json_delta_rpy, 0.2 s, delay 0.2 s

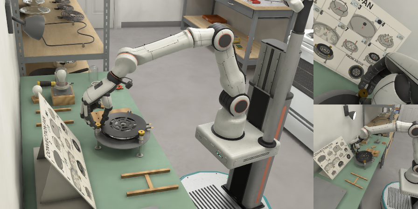R 725 -68 128, -6 4 -100, 97 -22 -7, 13, tips 15 50 175, 35 84 177, 8 84 177, -14 61 79, -31 60 72. Base. Camera 1146 1112 919, -44 -76 -48, -88 47 8

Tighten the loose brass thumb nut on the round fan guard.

{"arm": {"position": {"x": -0.1, "y": 0.1, "z": -0.1}, "rotation": {"roll": -0.9, "pitch": 0.0, "yaw": -9.2}, "grip": 0.00}}
